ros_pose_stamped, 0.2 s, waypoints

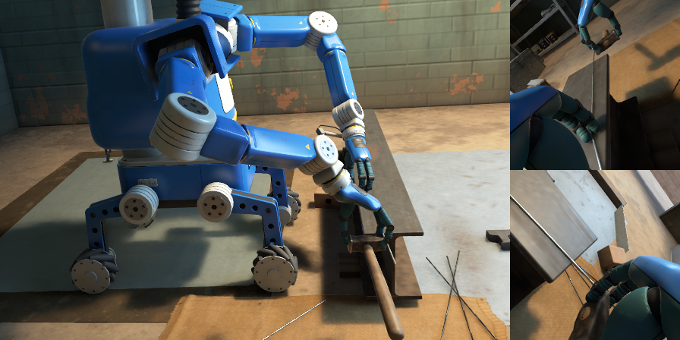R 460 -351 214, -5 -11 -99, 100 6 -5, 58, tips 14 11 125, 25 79 125, 0 89 126. L 473 -18 208, -6 -18 -98, -38 92 -14, 58, tips 16 -9 124, 21 -84 125, 4 -79 122. Base. Camera 379 -1467 784, -12 94 -33, 99 10 -8
right_pose: {position: {x: 0.4600, y: -0.3515, z: 0.2136}, orientation: {x: 0.685, y: 0.726, z: -0.057, w: 0.021}}
right_gripper: {position: 0.0579}
right_thumb: {thumb_x: 0.0144, thumb_y: 0.0112, thumb_z: 0.1246}
right_index: {index_x: 0.0248, index_y: 0.0790, index_z: 0.1252}
right_middle: {middle_x: -0.0004, middle_y: 0.0891, middle_z: 0.1258}
left_pose: {position: {x: 0.4726, y: -0.0178, z: 0.2077}, orientation: {x: 0.188, y: -0.978, z: 0.082, w: 0.045}}
left_gripper: {position: 0.0576}
left_thumb: {thumb_x: 0.0163, thumb_y: -0.0093, thumb_z: 0.1240}
left_index: {index_x: 0.0207, index_y: -0.0844, index_z: 0.1253}
left_middle: {middle_x: 0.0039, middle_y: -0.0794, middle_z: 0.1219}
base: {forward: 0.0000, left: 0.0000, turn_left: 0.000}

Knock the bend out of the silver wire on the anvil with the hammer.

right_pose: {position: {x: 0.5400, y: -0.3514, z: 0.2139}, orientation: {x: 0.585, y: 0.808, z: -0.055, w: 0.027}}
right_gripper: {position: 0.0441}
right_thumb: {thumb_x: 0.0176, thumb_y: 0.0447, thumb_z: 0.1176}
right_index: {index_x: 0.0207, index_y: 0.0619, index_z: 0.1225}
right_middle: {middle_x: 0.0044, middle_y: 0.0755, middle_z: 0.1237}
left_pose: {position: {x: 0.4699, y: -0.0121, z: 0.1842}, orientation: {x: 0.196, y: -0.977, z: 0.055, w: 0.061}}
left_gripper: {position: 0.0659}
left_thumb: {thumb_x: 0.0135, thumb_y: -0.0094, thumb_z: 0.1241}
left_index: {index_x: 0.0207, index_y: -0.0841, index_z: 0.1254}
left_middle: {middle_x: 0.0003, middle_y: -0.0954, middle_z: 0.1289}
base: {forward: 0.0005, left: -0.0007, turn_left: 0.001}
